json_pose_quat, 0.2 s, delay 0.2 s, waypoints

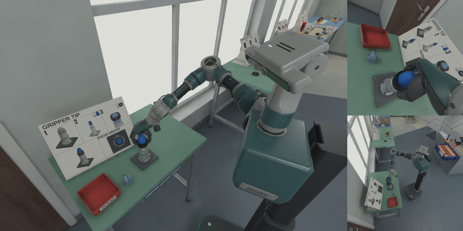R 569 -51 138, 0 0 -100, 87 49 0, 50, tips 14 12 125, 23 78 126, 6 75 126, -10 43 56, -22 42 51. Base. Camera 148 474 844, 33 -71 -63, -90 -43 1
{"arm": {"position": [0.569, -0.051, 0.138], "rotation": [0.000, 0.507, 0.862, 0.001], "gripper": 0.050, "thumb": [0.014, 0.012, 0.125], "index": [0.023, 0.078, 0.126], "middle": [0.006, 0.075, 0.126], "ring": [-0.010, 0.043, 0.056], "little": [-0.022, 0.042, 0.051]}, "base": [0.000, 0.000, 0.000]}

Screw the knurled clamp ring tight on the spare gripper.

{"arm": {"position": [0.564, -0.051, 0.137], "rotation": [0.000, 0.797, 0.604, 0.001], "gripper": 0.035, "thumb": [0.021, 0.031, 0.122], "index": [0.022, 0.066, 0.124], "middle": [0.006, 0.065, 0.123], "ring": [-0.011, 0.043, 0.056], "little": [-0.021, 0.041, 0.052]}}
